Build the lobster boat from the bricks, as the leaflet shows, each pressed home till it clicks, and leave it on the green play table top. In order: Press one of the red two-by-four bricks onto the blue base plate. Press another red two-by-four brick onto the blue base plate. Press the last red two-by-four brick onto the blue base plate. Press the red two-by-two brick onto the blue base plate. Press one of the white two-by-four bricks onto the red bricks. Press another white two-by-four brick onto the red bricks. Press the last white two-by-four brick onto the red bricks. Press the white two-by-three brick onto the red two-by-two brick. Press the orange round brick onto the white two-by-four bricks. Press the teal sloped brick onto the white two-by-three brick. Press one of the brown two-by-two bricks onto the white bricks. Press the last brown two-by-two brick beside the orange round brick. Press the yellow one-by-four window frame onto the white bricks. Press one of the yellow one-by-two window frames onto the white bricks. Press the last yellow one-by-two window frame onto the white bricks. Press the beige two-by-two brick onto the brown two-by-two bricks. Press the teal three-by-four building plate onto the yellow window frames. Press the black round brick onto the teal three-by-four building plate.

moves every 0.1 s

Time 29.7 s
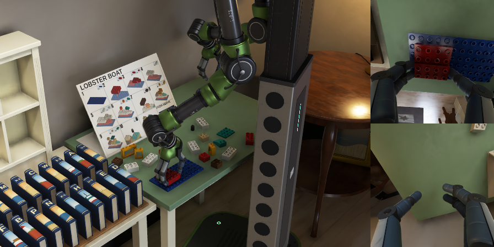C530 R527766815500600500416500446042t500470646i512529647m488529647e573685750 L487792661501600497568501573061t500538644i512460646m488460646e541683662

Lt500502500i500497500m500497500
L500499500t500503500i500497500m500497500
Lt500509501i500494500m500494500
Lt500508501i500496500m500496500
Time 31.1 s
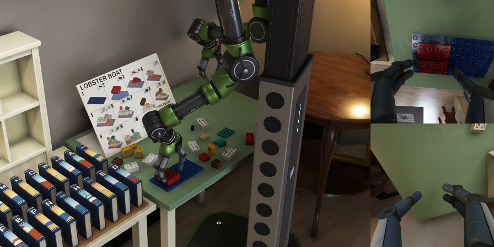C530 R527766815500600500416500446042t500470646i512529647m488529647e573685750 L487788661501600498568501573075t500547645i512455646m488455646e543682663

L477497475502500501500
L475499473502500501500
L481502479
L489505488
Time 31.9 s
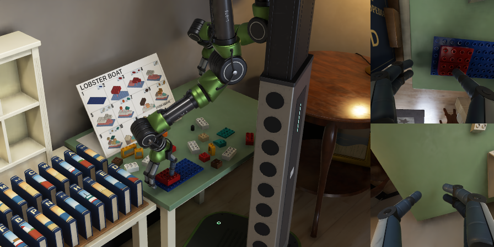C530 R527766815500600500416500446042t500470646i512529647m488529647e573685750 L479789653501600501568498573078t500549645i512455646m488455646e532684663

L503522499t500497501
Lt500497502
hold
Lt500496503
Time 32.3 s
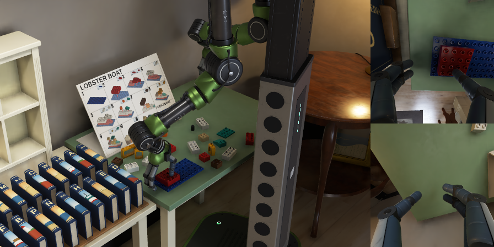C530 R527766815500600500416500446042t500470646i512529647m488529647e573685750 L479790652504600505568494573077t500549643i512455646m488455646e529685662

hold
Lt500495504
L503513500
L502496500t500494504
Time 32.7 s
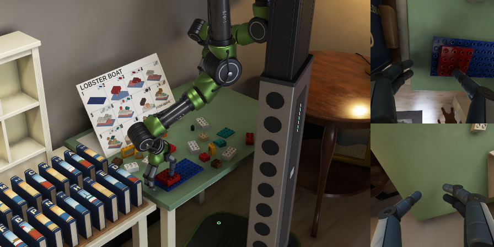C530 R527766815500600500416500446042t500470646i512529647m488529647e573685750 L479790652505600506568493573077t500549644i512455646m488455646e529685662

L502480500t500494504
L501477500
L501480500t500497500
Lt500502498
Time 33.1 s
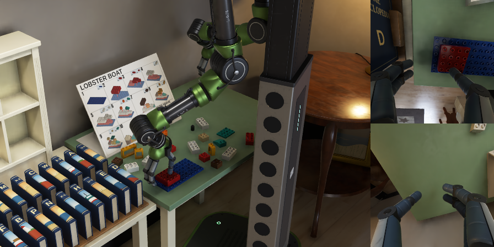C530 R527766815500600500416500446042t500470646i512529647m488529647e573685749 L479784652501600501568499573072t500543648i512455646m488455646e535684664

Lt500504497
hold
Lt500502499
L500500499
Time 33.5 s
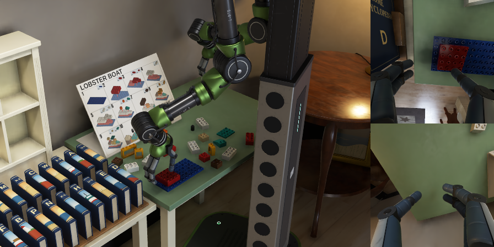C530 R527766815500600500416500446042t500470646i512529647m488529647e573685750 L479783653500600500568500573075t500547645i512455646m488455646e537683665

hold
L501498500t500495500i500505500m500505500
L502490503500501499500t500488500i500512500m500512500
L504482508499503498500t500488500i500512500m500512500
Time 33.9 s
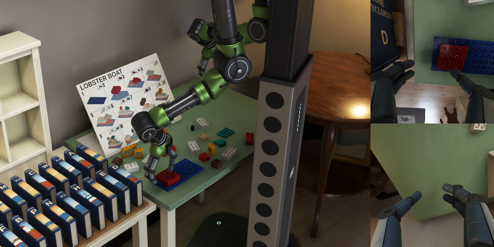C530 R527766815500600500416500446042t500470646i512529647m488529647e573685750 L479783653500600500568500573066t500542645i512459646m488459646e537683665

L509480519498507496500t500488500i500512500m500512500
L516484531497511493500t500496500i500503500m500503500
L526492544497515492500t500486497i500511498m500511498
L536499553498518493500t500498500i500502500m500502500
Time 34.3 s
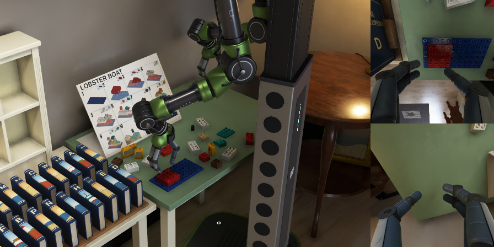C530 R527766815500600500416500446042t500470646i512529647m488529647e573685750 L483777660506600496575498566044t500530645i512469646m488469646e542682661

L546502555501519497500t500487497i500510498m500510498
L554502553504519500500t500504501i500499501m500499501
L556501547505517503500t500504501i500498501
L556500543506515504500
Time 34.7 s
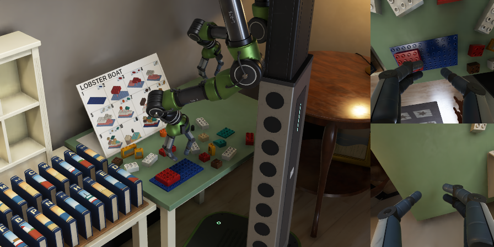C530 R527766815500600500416500446042t500470646i512529647m488529647e573685750 L497778677507600495587496550037t500527645i512473646m488473646e549680647

L553500540505514504500
L550501539504514502500m500499500
L548501540503515500500
L548502543502515499500
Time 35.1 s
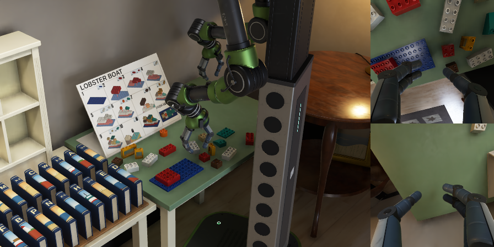C530 R527766815500600500416500446042t500470646i512529647m488529647e573685750 L512778690502600498593499536041t500530645i512471647m488472646e542678629

L551502546502516498500
L555503549502516498500
L559503550501517499500
L561503550501516500500
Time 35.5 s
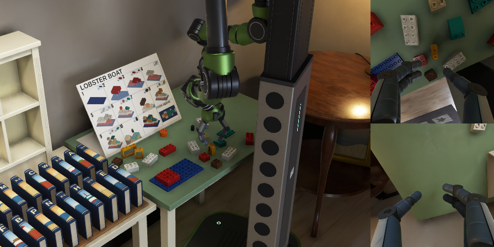C530 R527766815500600500416500446042t500470646i512529647m488529647e573685750 L528779704502600498598498519042t500530645i512471647m488471646e523681628

L563503549502516500500
L564504548502515500500
L564505547502514500500
L562508545501513501500
